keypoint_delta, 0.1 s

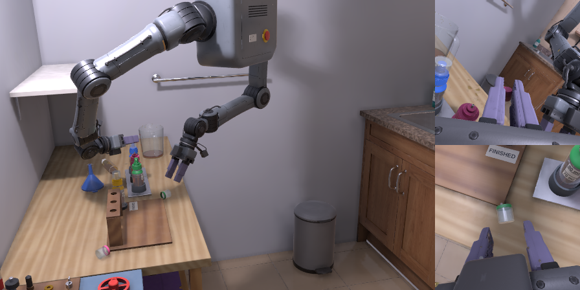R -190 643 1580, -42 83 -37, -66 0 75, 46. L -349 518 1680, 69 10 72, 70 -35 -63, 13. Base. Camera 717, -1 31 95, 100 3 0

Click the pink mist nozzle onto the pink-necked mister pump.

R500500500 L488520521492491508510470494 B500500500
